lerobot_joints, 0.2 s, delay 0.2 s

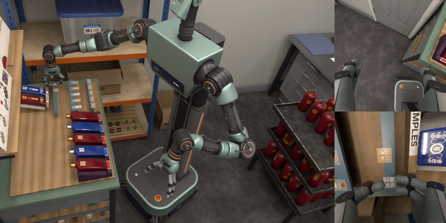R joints 13 52 49 51 -77 -6, 395 -669 44, 1 0 -100, 90 -43 1, 18, tips 0 -19 129, 12 17 131, -12 16 131. L joints -10 41 137 32 -92 119, 421 310 212, 43 0 -90, 0 -100 0, 126, tips 0 75 145, 12 -74 147, -12 -74 147. Torso joints 785. Base. Camera 961 738 1331, -54 -45 -71, -73 67 13
{"right_j1.pos": 13.3, "right_j2.pos": 51.5, "right_j3.pos": 49.2, "right_j4.pos": 51.5, "right_j5.pos": -76.6, "right_j6.pos": -6.1, "right_grip.pos": 14, "right_thumb_x.pos": 0.0, "right_thumb_y.pos": -18.6, "right_thumb_z.pos": 129.4, "right_index_x.pos": 11.5, "right_index_y.pos": 16.7, "right_index_z.pos": 130.8, "right_middle_x.pos": -11.5, "right_middle_y.pos": 16.3, "right_middle_z.pos": 130.8, "left_j1.pos": -10.4, "left_j2.pos": 40.8, "left_j3.pos": 136.9, "left_j4.pos": 31.9, "left_j5.pos": -92.4, "left_j6.pos": 118.7, "left_grip.pos": 100, "left_thumb_x.pos": 0.0, "left_thumb_y.pos": 75.1, "left_thumb_z.pos": 145.4, "left_index_x.pos": 11.5, "left_index_y.pos": -74.1, "left_index_z.pos": 146.5, "left_middle_x.pos": -11.5, "left_middle_y.pos": -74.1, "left_middle_z.pos": 146.5, "t1.pos": 785.4, "forward.pos": 0.0, "left.pos": 0.0, "turn_left.pos": 0.0}

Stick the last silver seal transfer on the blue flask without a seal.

{"right_j1.pos": 14.9, "right_j2.pos": 51.2, "right_j3.pos": 47.8, "right_j4.pos": 50.4, "right_j5.pos": -78.1, "right_j6.pos": -6.8, "right_grip.pos": 11, "right_thumb_x.pos": 0.0, "right_thumb_y.pos": -16.5, "right_thumb_z.pos": 128.5, "right_index_x.pos": 11.5, "right_index_y.pos": 14.6, "right_index_z.pos": 129.9, "right_middle_x.pos": -11.5, "right_middle_y.pos": 15.0, "right_middle_z.pos": 130.1, "left_j1.pos": -10.4, "left_j2.pos": 41.0, "left_j3.pos": 136.9, "left_j4.pos": 32.0, "left_j5.pos": -92.3, "left_j6.pos": 118.8, "left_grip.pos": 100, "left_thumb_x.pos": 0.0, "left_thumb_y.pos": 75.2, "left_thumb_z.pos": 145.4, "left_index_x.pos": 11.5, "left_index_y.pos": -74.1, "left_index_z.pos": 146.5, "left_middle_x.pos": -11.5, "left_middle_y.pos": -74.1, "left_middle_z.pos": 146.5, "t1.pos": 785.4, "forward.pos": 0.0, "left.pos": -0.1, "turn_left.pos": 0.0}
